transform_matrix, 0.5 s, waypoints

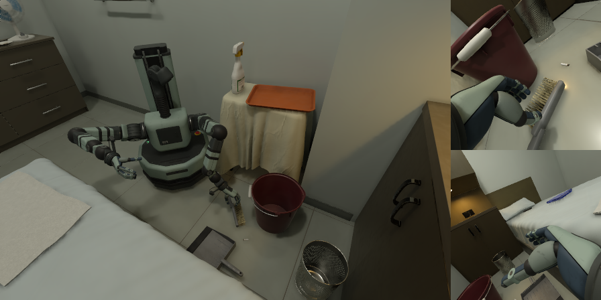R 540 -125 560, 17 97 -17, 98 -16 7, 81, tips 13 -10 103, 18 89 104, 3 90 105, -11 90 102. L 521 298 109, 21 -2 -98, -46 -88 -8, 39, tips 13 -14 104, 17 -65 105, 3 -65 105, -10 -66 102. Camera 1292 123 1191, -75 15 -64, 23 97 -5
right matrix: -0.035 0.984 0.174 0.540 0.178 -0.165 0.970 -0.125 0.983 0.065 -0.169 0.560; gripper: 0.081; thumb: 0.013 -0.010 0.103; index: 0.018 0.089 0.104; middle: 0.003 0.090 0.105; ring: -0.011 0.090 0.102
left matrix: 0.862 -0.463 0.205 0.521 -0.470 -0.883 -0.019 0.298 0.190 -0.080 -0.978 0.109; gripper: 0.039; thumb: 0.013 -0.014 0.104; index: 0.017 -0.065 0.105; middle: 0.003 -0.065 0.105; ring: -0.010 -0.066 0.102

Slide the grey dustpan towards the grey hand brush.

right matrix: -0.036 0.984 0.174 0.540 0.178 -0.165 0.970 -0.125 0.983 0.066 -0.170 0.560
left matrix: 0.479 -0.877 0.052 0.549 -0.878 -0.477 0.046 0.268 -0.016 -0.068 -0.998 0.116
